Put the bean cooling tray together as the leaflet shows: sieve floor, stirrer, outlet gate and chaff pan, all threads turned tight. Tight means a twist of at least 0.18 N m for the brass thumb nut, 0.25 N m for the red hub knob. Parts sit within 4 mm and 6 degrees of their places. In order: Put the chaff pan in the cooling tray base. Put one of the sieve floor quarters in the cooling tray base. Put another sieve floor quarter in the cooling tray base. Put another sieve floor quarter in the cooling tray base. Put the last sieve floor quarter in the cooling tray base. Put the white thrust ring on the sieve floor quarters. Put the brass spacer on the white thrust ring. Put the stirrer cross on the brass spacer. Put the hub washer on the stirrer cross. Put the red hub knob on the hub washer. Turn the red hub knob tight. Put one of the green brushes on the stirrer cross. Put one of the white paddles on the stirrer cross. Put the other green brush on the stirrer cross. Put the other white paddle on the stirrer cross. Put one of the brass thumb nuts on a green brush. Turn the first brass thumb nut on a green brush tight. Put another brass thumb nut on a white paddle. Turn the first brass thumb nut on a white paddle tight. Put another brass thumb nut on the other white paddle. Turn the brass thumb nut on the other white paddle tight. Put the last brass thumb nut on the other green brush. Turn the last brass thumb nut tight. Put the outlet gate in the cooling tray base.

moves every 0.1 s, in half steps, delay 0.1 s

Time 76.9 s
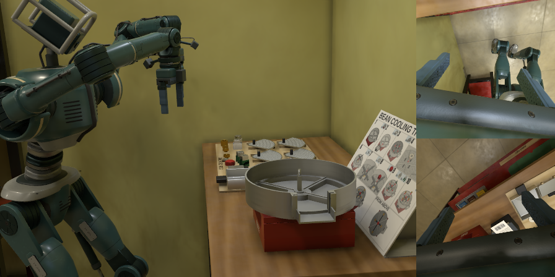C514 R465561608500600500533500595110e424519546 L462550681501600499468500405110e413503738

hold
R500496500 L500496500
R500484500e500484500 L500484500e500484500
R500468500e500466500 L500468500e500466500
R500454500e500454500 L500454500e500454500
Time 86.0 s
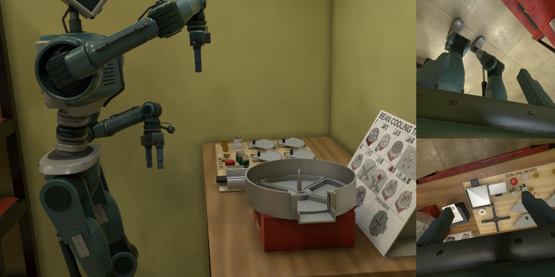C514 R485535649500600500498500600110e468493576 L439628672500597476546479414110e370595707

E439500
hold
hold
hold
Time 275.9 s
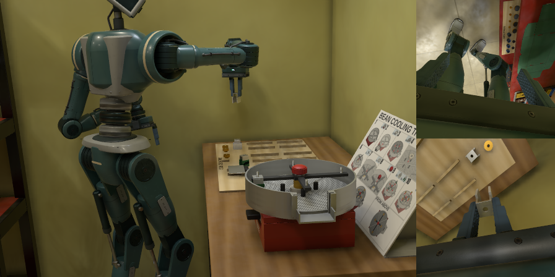C514 R522576761500600500410500543023e530527686 L420628751517597484594479473110e347595726

B495496496
B488489491
B479481484
B472474478
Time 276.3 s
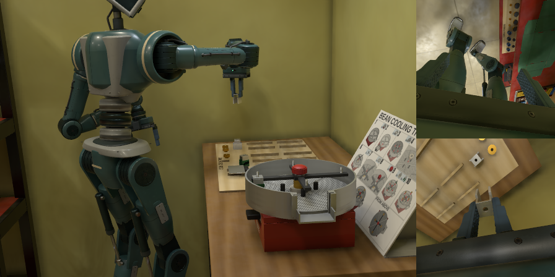C514 R524576749500600500411500546023e530527677 L422628743517597483593479470110e348595721

B467470475
B466468474
B467470475
B471474478
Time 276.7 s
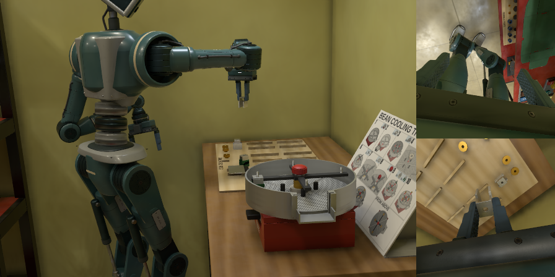C514 R529576721500600500415500552023e529527649 L426627722515597482591479463110e350595707

B478480483
B486487489
B494494495
B496495496
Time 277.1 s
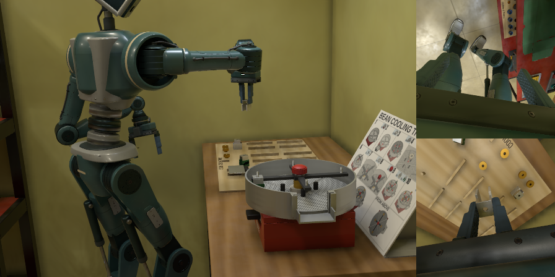C514 R530576710500600500416500555023e527527635 L427627714515597482589479461110e351595699

B491490492
B484481486
B478474482
B474469479
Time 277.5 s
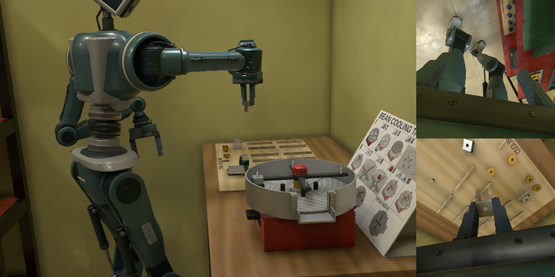C514 R531576697500600500418500558023e526527622 L429628705514597481588479458110e353595693

B472467477
B472468477
B474470478
B478474481
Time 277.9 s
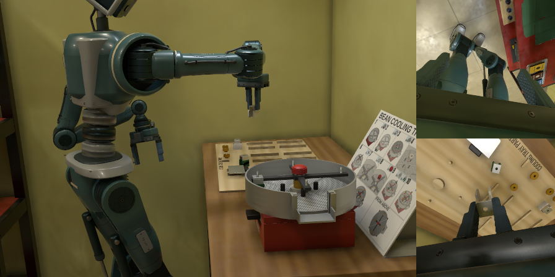C514 R534576668500600500423500564023e524527596 L432627683513597480585479451110e355595678

B483480486
B490488491
hold
hold
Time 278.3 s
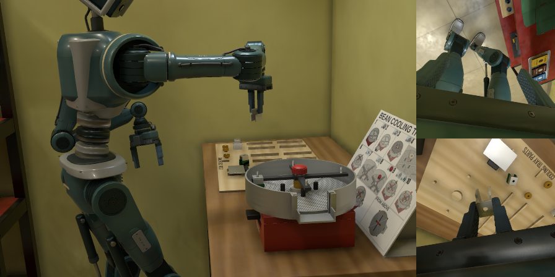C514 R534576659500600501424499565023e522527585 L433627677512597480584479449110e356595672

hold
hold
hold
hold
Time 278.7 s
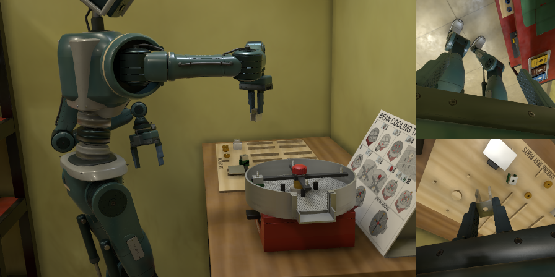C514 R534576660500600500424500565023e522527586 L433627677512597480584479449110e356595673

hold
R504500477500512500500
R506498449500524500500
R510498412500540500500
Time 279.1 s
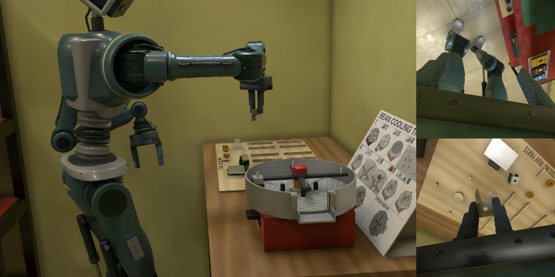C514 R535576655500600500430500571023e523527581 L433628677512597480584479449110e356595672

R512498388500552500500
R514498372500560500500
R516498369500564502500
R516498367500564502500
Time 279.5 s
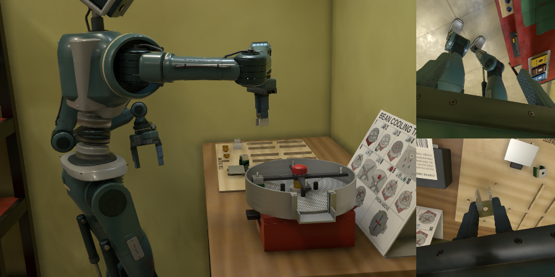C514 R538576627500600501470499596023e522528556 L433628677512597480584479449110e356595672

R516498367498564502500
R516498367498564500500
R516498367498562500500
R516498367500562500500
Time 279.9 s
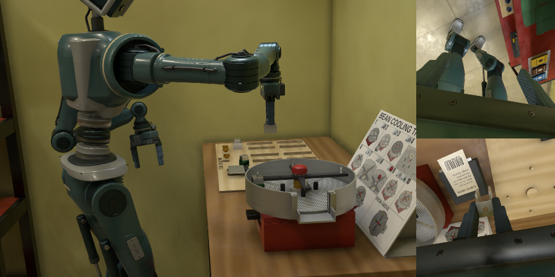C514 R542575599500600500516500599023e512527532 L433628677512597480584479449110e356595672

R516498369500562500500
R516498369498564500500
R514498368498564500500
R516498367500562500500
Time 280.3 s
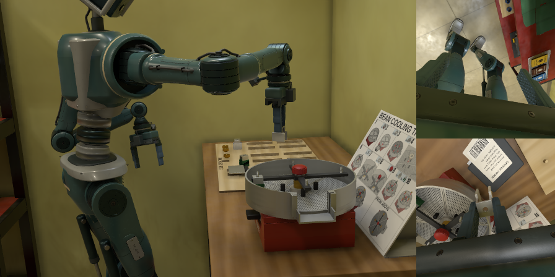C514 R545575574500600500554500584023e498525515 L433628677512597480584479449110e356595672

R516498369500562500500
R516498369498562500500
R516498369498562500500
R514498370498562500500
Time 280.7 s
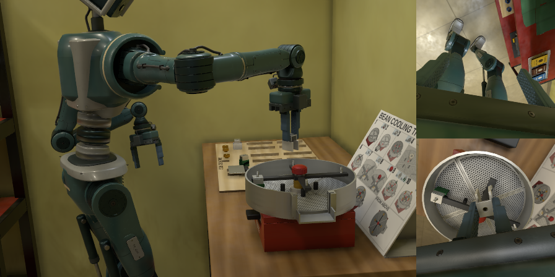C514 R548575547500600500586500551023e485522505 L433628677512597480584479449110e356595672

R514502372500562500500e461498476
R513512382500556500500
R513524398498548500500
R508538431498534500500
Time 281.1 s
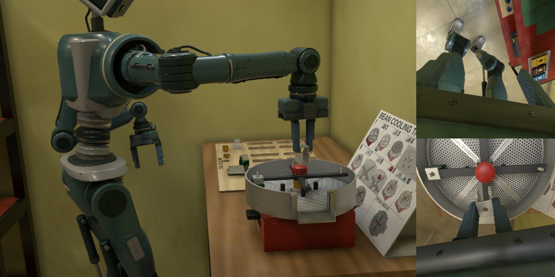C514 R551577522499600500599501513023e479521502 L433627677512597480584479449110e356595672

R504542463498518498500
R500530486
hold
R500500500500500500500
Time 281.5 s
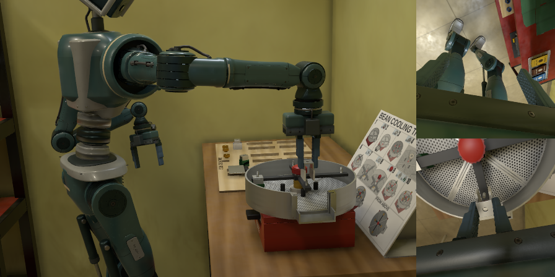C514 R552583517500600500600500504023e478521502 L433628677512597480584479449110e356595672

hold
R500500502
R498502502504502500500
R496506500506502499500
R496508498
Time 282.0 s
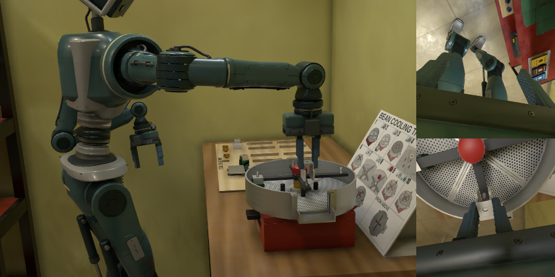C514 R551584517500600502600500503023e478521502 L433628677512597480584479449110e356595672

R498510500
R500510500
R500512500
R500512500
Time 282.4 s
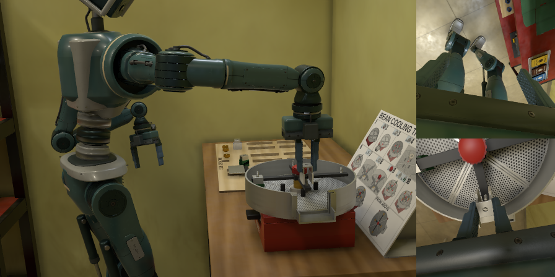C514 R551586517500600502600500503023e478521502 L433628677512597480584479449110e356595672

R500512500
R500510500
R500510500
R500512500
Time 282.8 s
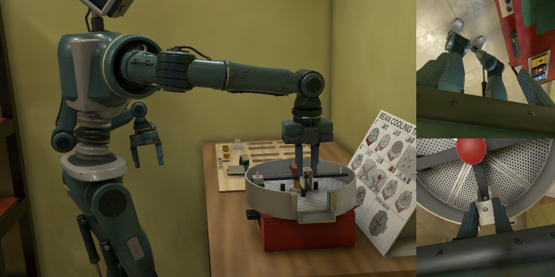C514 R551588517500600502600500503023e478521502 L433628677512597480584479449110e356595672

R500512500
R500512500
R500510500
R500510502
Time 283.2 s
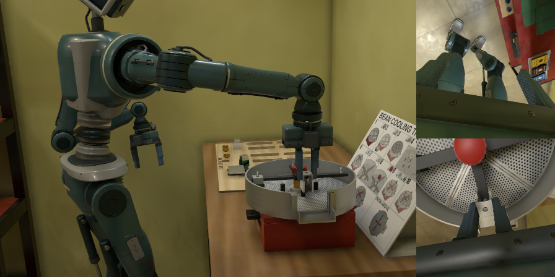C514 R551591517500600502600500503023e478521502 L433628677512597480584479449110e356595672

R500510502
R500512500
R500512500
R500512500
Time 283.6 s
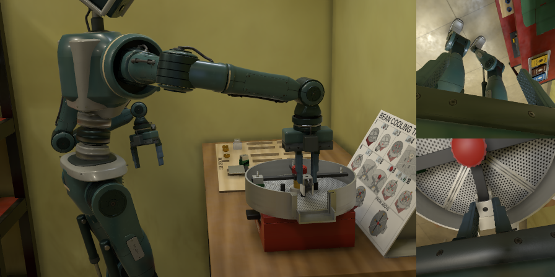C514 R551593517500600502600500503023e479521502 L433628677512597480584479449110e356595672

R500510500
R500510500
R500510500
R500512500
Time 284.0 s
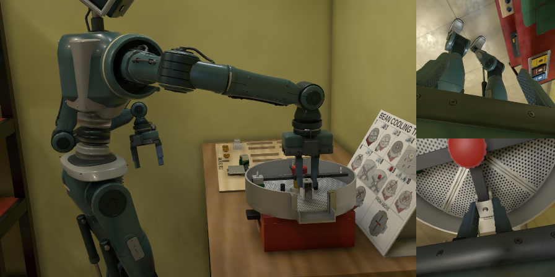C514 R551596517500600502600500503023e480521503 L433628677512597480584479449110e356595672

R500512500
R500510500
R500510498
hold
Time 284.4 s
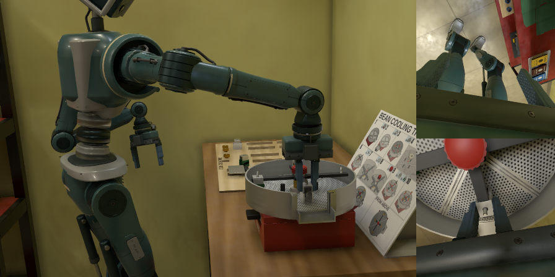C514 R551597517500600502600500503023e480521503 L433627677512597480584479449110e356595672

R500500500
hold
hold
hold
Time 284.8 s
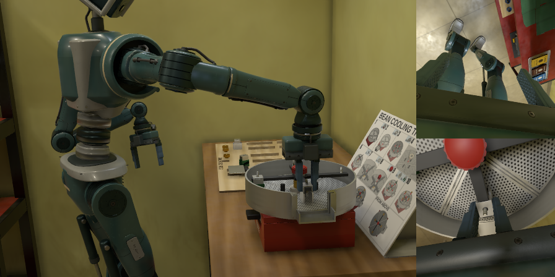C514 R551597517500600502600500503023e480521503 L433628677512597480584479449110e356595672

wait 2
R500502500500500500510
R500502500500500502508
R500500500
hold
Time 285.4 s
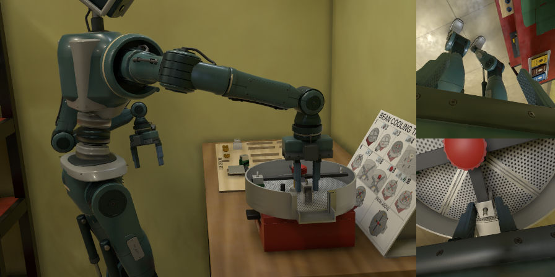C514 R551598517499600502600501503031e480521503 L433628677512597480584479449110e356595672

hold
hold
R500478500
R498452502500502498500
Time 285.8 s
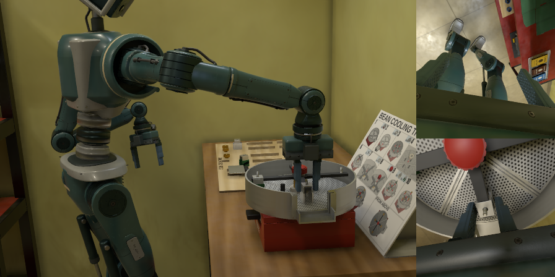C514 R551596517499600502600501503031e480521503 L433628677512597480584479449110e356595672

R496422519500512498500
R492412541500522500500
R488436578500528500500
R484472608500528500500
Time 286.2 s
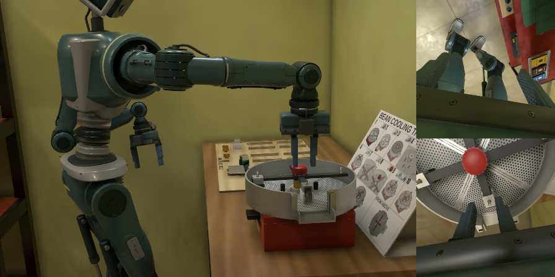C514 R549580528501600502599499487031e478520502 L433628677512597480584479449110e356595672

R480502627500526502500
R478516629500526502500
R478522627500524500500
R480522627500524500500
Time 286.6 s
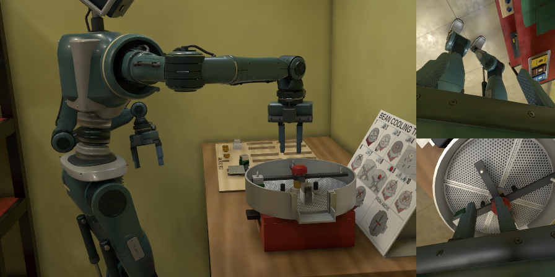C514 R545582552500600502596500472031e485522505 L433628677512597480584479449110e356595672

R480522627500524500500
R480524629500524500500
R480524629500524500500e569522557
R480524627500524500500
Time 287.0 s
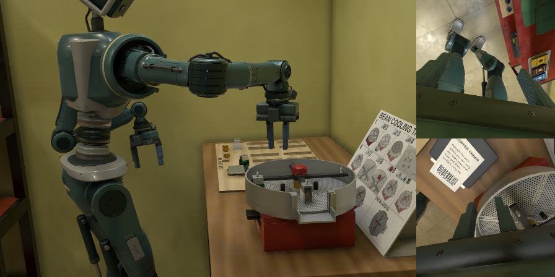C514 R540588582500600501589500454031e499527516 L433627677512597480584479449110e356595672

R480522627500524500500
R478524625500524500500
R480522625502524500500
R478522627502522500500e553522601
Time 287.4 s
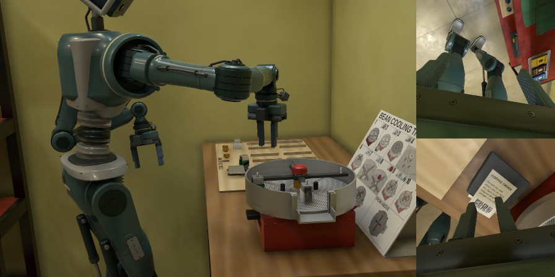C514 R535593609500600501579500439031e512533534 L433628677512597480584479449110e356595672

R478522627500524500500
R480520627500524500500
R480522627500524500500
R480524627500522498500
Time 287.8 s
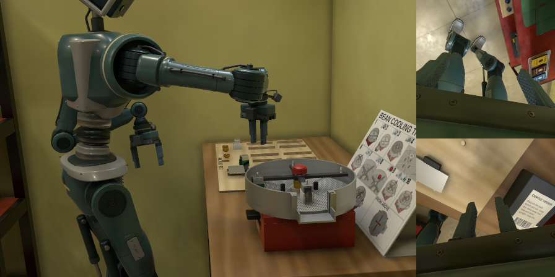C514 R531597633500600500569500428031e521538558 L433627677512597480584479449110e356595672

R478522625500522498500
R478522625502524500500
R480522625502524500500
R481526621502522500500
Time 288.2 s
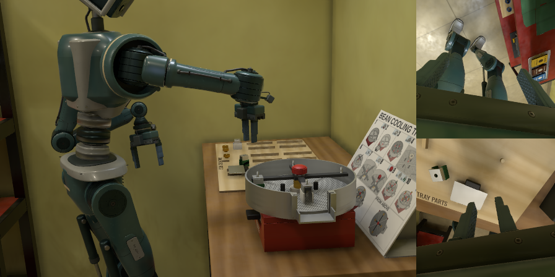C514 R526602662500600500554500416031e520542584 L433628677512597480584479449110e356595672

R482534611500520500500
R486544592500518500500
R492550559502512498500
R497548528
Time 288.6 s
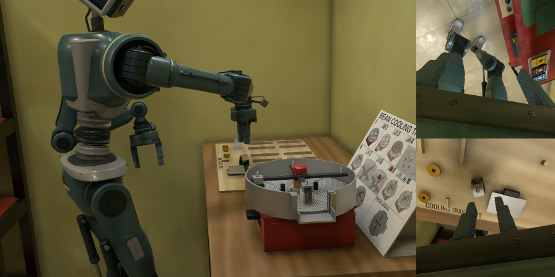C514 R523610678500600499545500411031e513546604 L433628677512597480584479449110e356595672

R501532510
hold
hold
hold
